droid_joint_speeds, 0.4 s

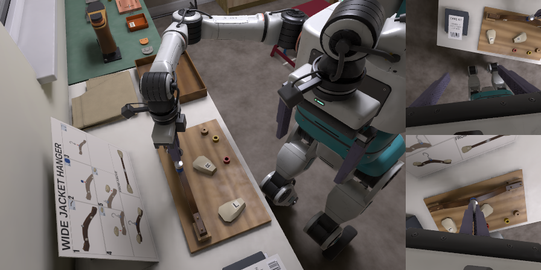R joints 100 38 -90 85 -83 97 -90, 520 -215 168, 0 0 -100, -68 -73 0, 4. L joints 135 25 -96 93 132 -101 69, 373 85 360, 0 0 -100, 0 -100 0, 128. Torso joints 312. Base. Camera 698 237 820, -33 -54 -77, -79 61 -9

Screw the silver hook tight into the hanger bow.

[0.04, 0.01, -0.05, 0.01, 0.03, -0.04, 2.08, 0.99, 0.00, 0.00, 0.00, 0.00, 0.00, 0.00, 0.00, 0.00, 0.000, 0.000, 0.000, 0.000]
